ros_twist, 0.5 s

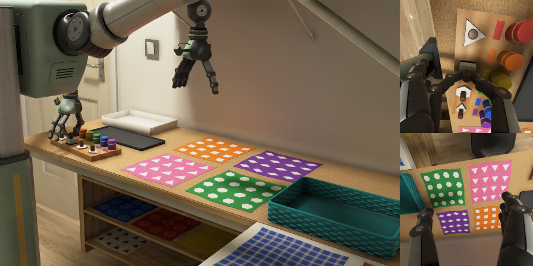R 380 -363 1111, 0 0 -100, 1 100 0, 126, tips 0 -75 145, 23 74 147, 0 74 147, -23 74 147. L 305 221 847, -3 2 -100, 100 -3 -3, 11, tips 0 16 144, 23 -78 145, 0 -12 147, -23 -79 144. Base. Camera -724 -1275 1373, 75 60 -28, 64 -77 3

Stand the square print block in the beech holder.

right_twist: {linear: {x: 0.000, y: 0.000, z: 0.000}, angular: {x: 0.00, y: 0.00, z: 0.00}}
right_gripper: {position: 0.126}
right_thumb: {thumb_x: 0.000, thumb_y: 0.000, thumb_z: 0.000}
right_index: {index_x: 0.000, index_y: 0.000, index_z: 0.000}
right_middle: {middle_x: 0.000, middle_y: 0.000, middle_z: 0.000}
right_ring: {ring_x: 0.000, ring_y: 0.000, ring_z: 0.000}
left_twist: {linear: {x: 0.001, y: -0.001, z: -0.008}, angular: {x: 0.01, y: -0.01, z: 0.00}}
left_gripper: {position: 0.000}
left_thumb: {thumb_x: 0.000, thumb_y: 0.000, thumb_z: 0.000}
left_index: {index_x: 0.000, index_y: 0.000, index_z: 0.000}
left_middle: {middle_x: 0.000, middle_y: 0.000, middle_z: 0.000}
left_ring: {ring_x: 0.000, ring_y: 0.000, ring_z: 0.000}
cmd_vel: {linear: {x: 0.000, y: 0.000}, angular: {z: 0.000}}
